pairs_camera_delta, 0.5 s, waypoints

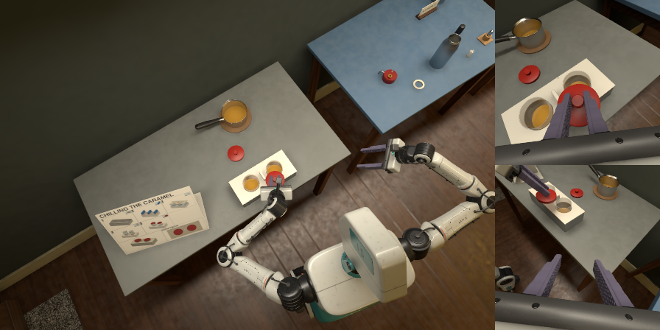R 487 -26 1417, -57 6 82, 31 -91 29, 64. L 125 62 1522, 4 -39 92, 100 -5 -7, 24. Base. Camera 1630, -8 -32 -94

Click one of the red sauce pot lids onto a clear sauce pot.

R: position x=+0 y=+0 z=+0 | L: position x=+0 y=-35 z=+26 rotation rx=-4.6 ry=+0.2 rz=+0.3 grip=-24 | base forward=+0 left=+0 turn_left=+0.0
